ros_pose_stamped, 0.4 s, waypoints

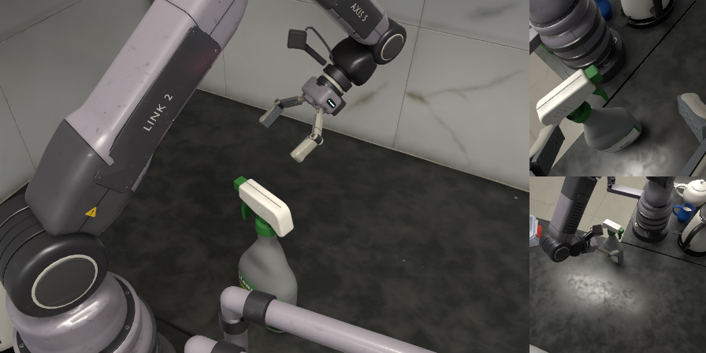R 326 -93 1131, -68 42 -60, 59 79 -12, 92. Camera -176 -349 1582, 64 35 -68, 48 -88 0
pose: {position: {x: 0.3264, y: -0.0934, z: 1.1311}, orientation: {x: -0.308, y: -0.841, z: -0.088, w: 0.436}}
gripper: {position: 0.0920}

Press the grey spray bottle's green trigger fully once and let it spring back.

pose: {position: {x: 0.3085, y: -0.1174, z: 1.1274}, orientation: {x: -0.163, y: -0.846, z: -0.076, w: 0.501}}
